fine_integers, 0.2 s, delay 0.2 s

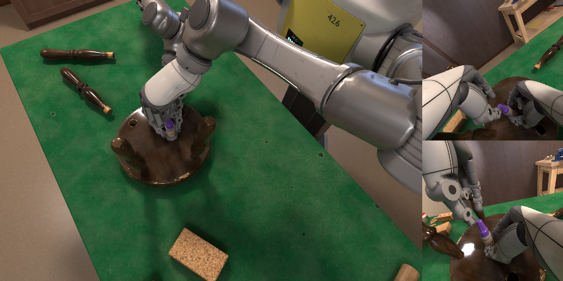R 575 2 51, 13 76 -64, 98 -17 0, 7, tips 16 34 134, 17 68 136, 7 47 72, -11 44 64. L 582 11 135, 0 0 -100, -100 0 0, 12, tips 15 -30 134, 16 -71 136, 7 -47 80, -11 -43 71. Camera 698 327 640, -29 -37 -88, -83 56 4
57503,194,5082,-18680,-15686,-8736,710,1585,3422,13425,1667,6756,13568,716,4747,7180,-1085,4434,6355,58161,1142,13478,-22221,22188,-8,1225,1527,-3046,13400,1636,-7131,13552,712,-4651,7975,-1076,-4337,7101

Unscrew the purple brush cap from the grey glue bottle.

57508,160,4498,-18681,-15686,-8734,0,1584,4114,13227,1766,6131,13421,715,4847,6981,-1082,4471,6256,58177,1145,13468,-22222,22190,-9,1154,1488,-3066,13396,1576,-7054,13541,697,-4621,7932,-1074,-4320,7050
